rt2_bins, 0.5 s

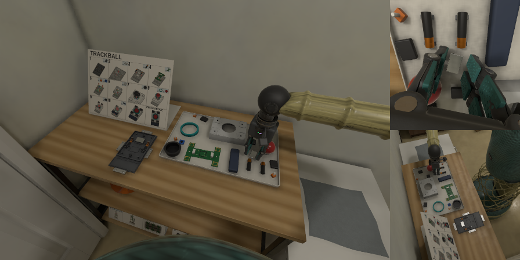R 608 -70 841, 1 1 -100, 29 96 1, 34. Base. Camera 128 23 1375, 68 20 -70, 29 -96 0

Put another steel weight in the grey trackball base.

0 128 127 117 128 128 133 190 128 128 128
